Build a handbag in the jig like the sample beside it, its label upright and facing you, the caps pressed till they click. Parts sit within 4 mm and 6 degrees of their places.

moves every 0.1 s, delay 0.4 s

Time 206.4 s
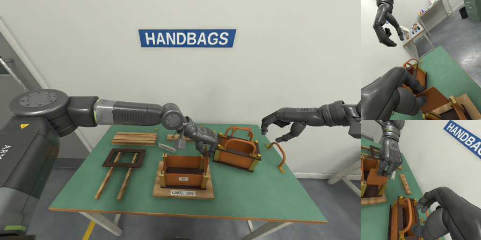C538 R581576327488598513434482573032t515523625i524570626m506569625r490540566l479539559e636548236 L525599324516599498401516496000t515460623i524450626m506448625r490457556l478458551e419541310

L499535500
L499539499500499500500
L499539499t510454468i490531481
L499534499
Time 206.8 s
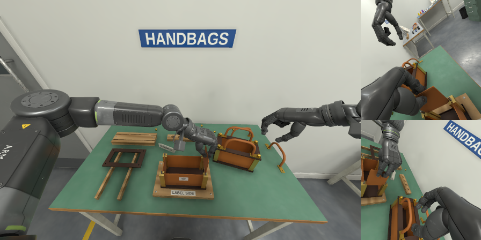C538 R581576327488598513434482573032t515523625i524570626m506569625r490540566l479539559e636548236 L525602324516599498401516496000t515460623i524450626m506448625r490457556l478458551e419542310

L499526499
L499518499t508463479i492524487m499516490e506508502
L499508500t502486495i497508497m500506497
Lt500501500i500499500m500499500
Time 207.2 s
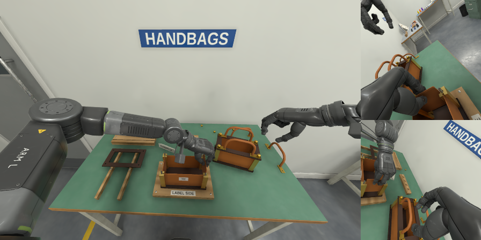C538 R581576327488598513434482573032t515523625i524570626m506569625r490540566l479539559e636548236 L525616324515599498401515495000t515460623i524450626m506448625r490457556l478458551e421548311

Li500499500
Lt500501499i500498500m500498500
Lt501500499i500496500m500497500
Lt501503499i501489501m500494500r500501501l500501501
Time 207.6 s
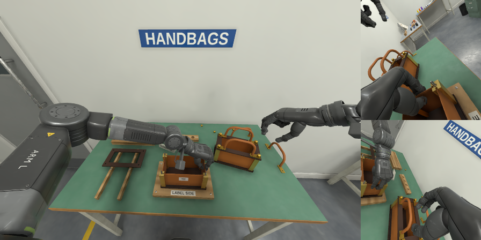C538 R581576327488598513434482573032t515523625i524570626m506569625r490540566l479539559e636548236 L525623324516599498401516495000t514462624i524449626m506448625r490457556l478458551e422552312

Lt501509500i502482499m500490500r500501502
Lt500508501i500485498r500502506l501502505
Lt500503501i500494499r500501504l501501503
Ll501501505
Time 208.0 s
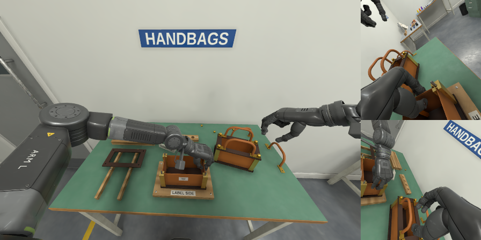C538 R581576327488598513434482573032t515523625i524570626m506569625r490540566l479539559e636548236 L525623324516599499401515495005t515465623i523447627m506444625r490457556l478458551e422552312

Li500502500r500502503l500501504
Lr500502503l500501504
Li500501500r500501503l500500502
hold
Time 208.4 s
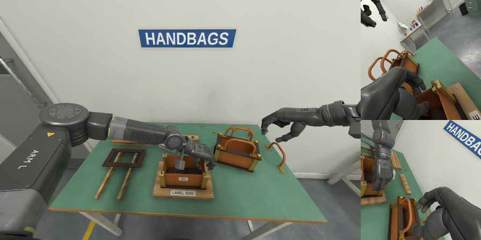C538 R581576327488598513434482573032t515523625i524570626m506569625r490540566l479539559e636548236 L525623324516599499401515495021t515472624i524434625m506436625r490459561l479460555e422552312

Lr500499501
L499493499r500499501
L499481499r500499501
L499472499
L499469499
